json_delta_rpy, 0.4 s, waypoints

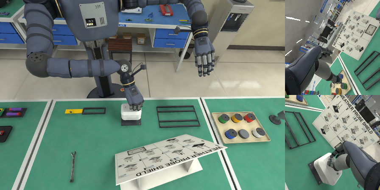R 572 47 153, 0 0 -100, 99 13 0, 3, tips 17 34 125, 16 59 126, 6 44 77, -9 40 68, -21 39 62. L 610 347 347, 42 10 -90, -77 56 -30, 92, tips 15 6 124, 21 -101 125, 4 -100 126, -12 -101 122, -27 -97 106. Camera 901 -137 763, -50 32 -80, 45 89 8

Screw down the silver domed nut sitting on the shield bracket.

{"right": {"position": {"x": 0.0, "y": 0.1, "z": 0.0}, "grip": 0.00, "thumb": {"thumb_x": -13.2, "thumb_y": 3.4, "thumb_z": -0.3}, "index": {"index_x": 10.6, "index_y": -3.0, "index_z": -0.7}, "middle": {"middle_x": 0.0, "middle_y": 0.0, "middle_z": -0.8}, "ring": {"ring_x": 0.0, "ring_y": 0.0, "ring_z": -0.8}, "little": {"little_x": 0.3, "little_y": 0.0, "little_z": -0.4}}, "left": {"position": {"x": -0.1, "y": 0.1, "z": 0.0}, "grip": 0.95, "thumb": {"thumb_x": 0.1, "thumb_y": -0.1, "thumb_z": 0.0}, "index": {"index_x": -0.1, "index_y": 0.0, "index_z": 0.0}, "middle": {"middle_x": 0.0, "middle_y": -0.2, "middle_z": 0.0}, "ring": {"ring_x": 0.1, "ring_y": 0.5, "ring_z": -0.1}, "little": {"little_x": -0.6, "little_y": -3.1, "little_z": -1.2}}}
